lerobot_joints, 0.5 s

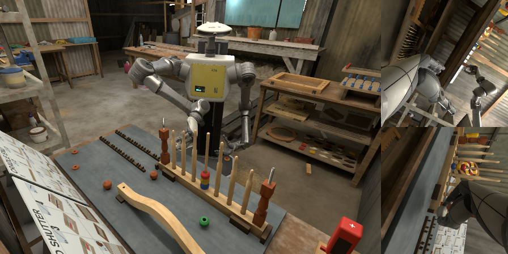R joints 97 32 -111 119 32 -96 69, 639 -66 843, 44 -70 -56, 85 53 0, 16, tips 15 26 134, 17 69 135, 7 47 72, -11 44 63. L joints -40 10 -5 101 143 -62 18, 259 139 634, 32 -56 77, -84 22 50, 104, tips 9 10 133, 25 -112 135, 6 -113 135, -11 -113 131. Torso joints 570. Base. Camera 1412 146 1395, -86 -17 -49, -20 98 2
{"right_j1.pos": 96.8, "right_j2.pos": 31.9, "right_j3.pos": -111.2, "right_j4.pos": 118.5, "right_j5.pos": 31.5, "right_j6.pos": -96.1, "right_j7.pos": 68.7, "right_grip.pos": 15, "right_thumb_x.pos": 14.6, "right_thumb_y.pos": 26.4, "right_thumb_z.pos": 134.0, "right_index_x.pos": 16.6, "right_index_y.pos": 69.4, "right_index_z.pos": 135.2, "right_middle_x.pos": 7.4, "right_middle_y.pos": 46.9, "right_middle_z.pos": 71.7, "right_ring_x.pos": -10.7, "right_ring_y.pos": 44.5, "right_ring_z.pos": 63.1, "left_j1.pos": -39.6, "left_j2.pos": 9.9, "left_j3.pos": -5.4, "left_j4.pos": 101.1, "left_j5.pos": 142.7, "left_j6.pos": -61.6, "left_j7.pos": 17.7, "left_grip.pos": 100, "left_thumb_x.pos": 8.8, "left_thumb_y.pos": 9.9, "left_thumb_z.pos": 133.1, "left_index_x.pos": 24.9, "left_index_y.pos": -112.5, "left_index_z.pos": 134.8, "left_middle_x.pos": 6.5, "left_middle_y.pos": -112.6, "left_middle_z.pos": 135.3, "left_ring_x.pos": -11.4, "left_ring_y.pos": -113.3, "left_ring_z.pos": 131.3, "t1.pos": 569.7, "forward.pos": 0.0, "left.pos": 0.0, "turn_left.pos": 0.0}

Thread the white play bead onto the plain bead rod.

{"right_j1.pos": 105.3, "right_j2.pos": 34.1, "right_j3.pos": -104.9, "right_j4.pos": 114.4, "right_j5.pos": 35.1, "right_j6.pos": -83.4, "right_j7.pos": 55.2, "right_grip.pos": 1, "right_thumb_x.pos": 15.6, "right_thumb_y.pos": 40.2, "right_thumb_z.pos": 131.0, "right_index_x.pos": 18.2, "right_index_y.pos": 57.5, "right_index_z.pos": 131.8, "right_middle_x.pos": 7.5, "right_middle_y.pos": 47.9, "right_middle_z.pos": 67.7, "right_ring_x.pos": -10.7, "right_ring_y.pos": 45.7, "right_ring_z.pos": 60.1, "left_j1.pos": -39.4, "left_j2.pos": 9.8, "left_j3.pos": -5.3, "left_j4.pos": 100.5, "left_j5.pos": 142.7, "left_j6.pos": -61.8, "left_j7.pos": 17.5, "left_grip.pos": 100, "left_thumb_x.pos": 8.8, "left_thumb_y.pos": 9.9, "left_thumb_z.pos": 133.1, "left_index_x.pos": 24.9, "left_index_y.pos": -112.5, "left_index_z.pos": 134.8, "left_middle_x.pos": 6.5, "left_middle_y.pos": -112.6, "left_middle_z.pos": 135.3, "left_ring_x.pos": -11.4, "left_ring_y.pos": -113.3, "left_ring_z.pos": 131.3, "t1.pos": 572.1, "forward.pos": 0.0, "left.pos": 0.0, "turn_left.pos": 0.0}
